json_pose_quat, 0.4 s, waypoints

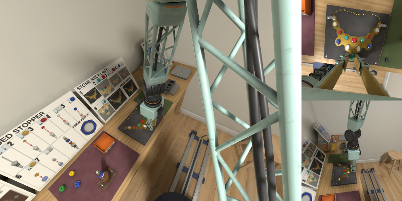R 378 446 45, -1 1 -100, 100 1 -1, 27. Camera 47 251 729, 56 34 -75, 52 -85 0
{"arm": {"position": [0.378, 0.446, 0.045], "rotation": [0.005, -0.703, -0.711, 0.001], "gripper": 0.027}}

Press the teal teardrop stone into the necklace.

{"arm": {"position": [0.383, 0.451, 0.074], "rotation": [0.006, -0.703, -0.711, 0.000], "gripper": 0.067}}
